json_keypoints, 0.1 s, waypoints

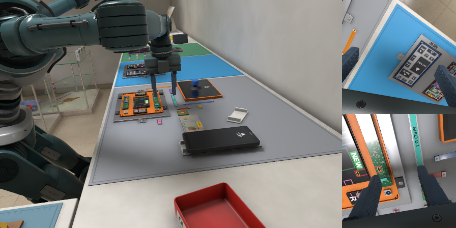R 420 -238 904, 0 0 -100, 94 -35 0, 52. L 402 111 1077, 0 0 -100, 0 100 0, 110. Base. Camera 98 -934 1179, 40 82 -42, 89 -46 -6
{"right": {"points": [419.2, -238.0, 1024.1, 385.8, -225.3, 904.0, 453.4, -250.3, 904.2]}, "left": {"points": [401.7, 111.2, 1197.3, 401.6, 176.2, 1077.3, 401.9, 46.2, 1077.3]}, "base": [0.0, 0.0, 0.000]}

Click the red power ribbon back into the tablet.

{"right": {"points": [454.5, -274.9, 1021.4, 422.7, -264.2, 900.6, 490.3, -289.2, 902.1]}, "left": {"points": [401.7, 111.1, 1197.7, 401.6, 176.1, 1077.7, 401.8, 46.1, 1077.7]}, "base": [0.9, 0.3, 0.001]}
